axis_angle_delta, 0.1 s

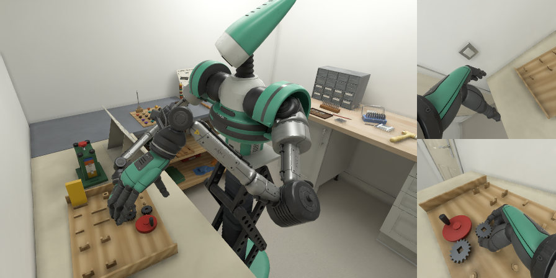R 472 -105 886, -29 58 -76, 90 44 0, 21, tips 15 22 124, 16 72 125, 6 44 72, -10 40 64, -21 40 58. L 495 226 1234, 0 0 -100, -100 0 0, 96, tips 15 12 123, 21 -106 124, 4 -106 125, -13 -107 122, -28 -104 102. Base. Camera 601 651 1631, -49 -72 -48, -83 56 2

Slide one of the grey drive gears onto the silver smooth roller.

right position: 0.0 0.0 0.1; gripper: 0.6; thumb: 0.3 3.1 -1.0; index: 0.3 -3.1 -1.1; middle: 0.0 0.0 -0.3; ring: 0.0 0.0 -0.3; little: 0.1 0.0 -0.3
left position: 0.0 0.0 0.0
base: 0.0 0.0 0.0
